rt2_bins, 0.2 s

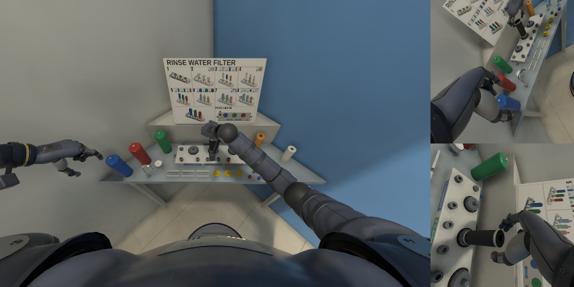R 564 10 166, 42 -22 -88, 50 87 2, 55, tips 15 12 125, 23 82 125, 7 83 125, -10 40 66, -21 39 59. L 348 445 281, 0 0 -100, -78 62 0, 43, tips 15 -8 125, 15 -86 126, 6 -44 74, -10 -40 66, -21 -39 60. Base. Head 0 55. Camera 122 1 737, 57 0 -82, 0 -100 0

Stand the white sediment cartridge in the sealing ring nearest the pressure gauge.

0 125 103 146 128 130 126 107 128 128 128 128 128 128 128 128 128 128 128 128 128 128 128 128 128 128 128 128 128 143 128 128 128 128 128 128 128 128 128 128 128 128 128 128 128 128 128 128 128 128
